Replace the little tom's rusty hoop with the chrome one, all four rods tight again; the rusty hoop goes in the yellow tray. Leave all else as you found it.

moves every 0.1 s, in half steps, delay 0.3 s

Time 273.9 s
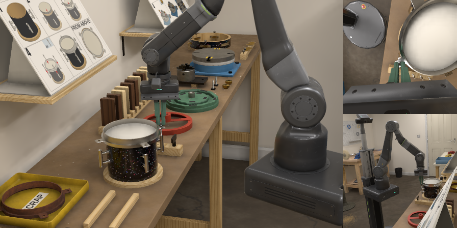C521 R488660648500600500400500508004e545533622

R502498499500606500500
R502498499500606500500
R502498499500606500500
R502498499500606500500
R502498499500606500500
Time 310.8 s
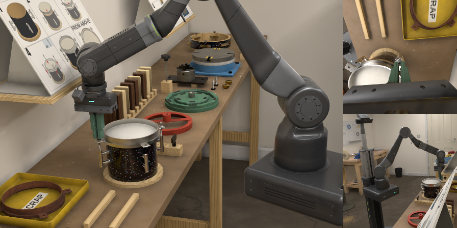C521 R444660625501600499405501530004e519548612

R501498502500606500500
R501498502500606500500
R501498502501606502500
R503498500501606502500
R503498500500606500500
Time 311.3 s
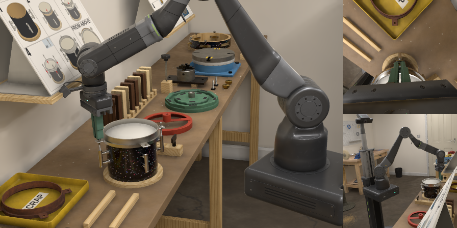C521 R444660625500600500455500589004e519548612

R503498500500606500500
R501498502500606500500
R501498502500606500500
R501498502500606500500
R503498500501606502500
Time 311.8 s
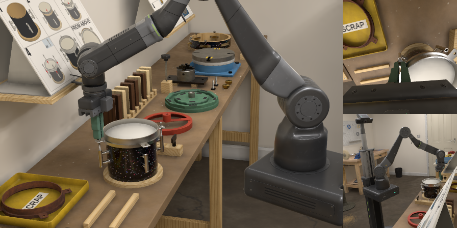C521 R444660625500600500549500587004e519548612

R503498500501606502500
R503498500500606500500
R501498502500598500510
R501498502501562502506
hold
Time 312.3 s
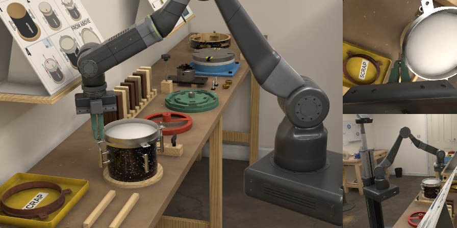C521 R444660625501600500600499507004e519548612

hold
R503498500500492500500
R504498499500456500500
R503498500500418500500
R503498500500398500500
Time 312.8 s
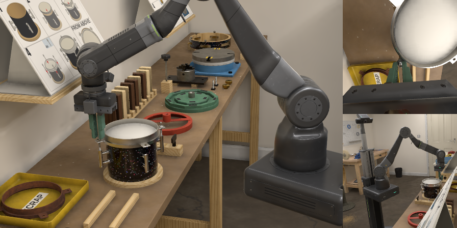C521 R444660625500600501596500471010e519548612

R503498500500394500500
R503498500498394501500
R503498500500394500500
R503498500500394500500
R503498500500394500500
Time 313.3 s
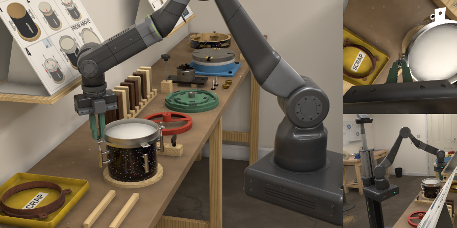C521 R444660625500600501588500548010e519548612

R503498500500396500500
R503498500500396500500
R503498500500394500500
R503498500500394500500
R503498500500394500500
